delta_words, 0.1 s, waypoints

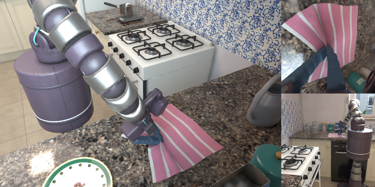R 60 615 508, 38 89 25, 74 -46 49, 2. Camera 1542, -1 61 79, 100 1 0

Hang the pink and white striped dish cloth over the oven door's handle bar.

R left 5 up 29 away 11 tipaway 1 close 2
